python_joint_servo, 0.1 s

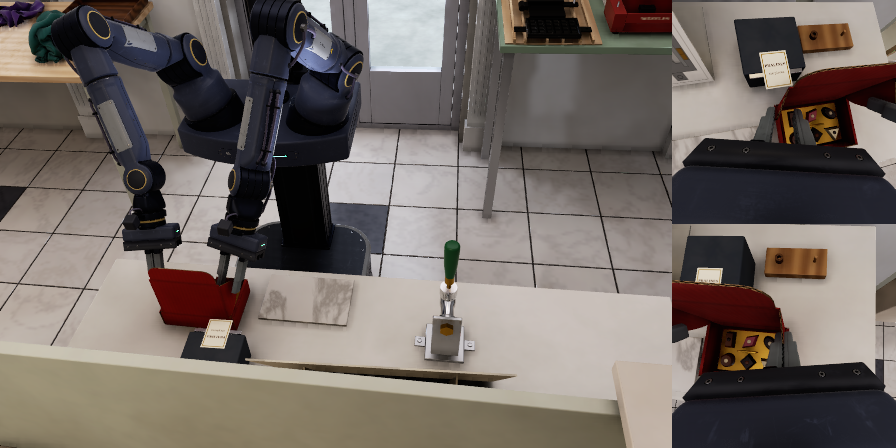R joints -3 52 5 98 81 -18 83, 604 -116 874, 55 10 -83, 17 -99 0, 1. L joints -26 56 -21 95 46 3 136, 605 47 882, 52 -21 -83, -24 -97 10, 26. Torso joints 547. Base. Camera 1373 471 1835, -70 -17 -69, -16 98 -7
right.servo_j([-0.049, 0.900, 0.088, 1.712, 1.410, -0.315, 1.453])
right.gripper.move(0.001)
left.servo_j([-0.460, 0.975, -0.358, 1.651, 0.801, 0.057, 2.372])
left.gripper.move(0.026)
torso.move(0.547)
base.move(0.000, 0.000, 0.000)

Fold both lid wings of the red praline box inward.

right.servo_j([-0.094, 0.930, 0.098, 1.738, 1.241, -0.460, 1.799])
right.gripper.move(0.000)
left.servo_j([-0.171, 0.935, 0.008, 1.706, 0.772, -0.117, 2.333])
left.gripper.move(0.025)
